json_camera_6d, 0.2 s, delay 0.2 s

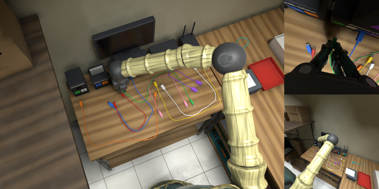R -110 -36 1365, -1 32 95, 93 -34 13, 10. Camera 1320, -1 -38 -92
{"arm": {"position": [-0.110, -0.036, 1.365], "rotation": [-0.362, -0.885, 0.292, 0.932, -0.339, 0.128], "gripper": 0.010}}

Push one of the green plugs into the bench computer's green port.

{"arm": {"position": [-0.115, -0.041, 1.381], "rotation": [-0.366, -0.886, 0.285, 0.930, -0.343, 0.130], "gripper": 0.000}}
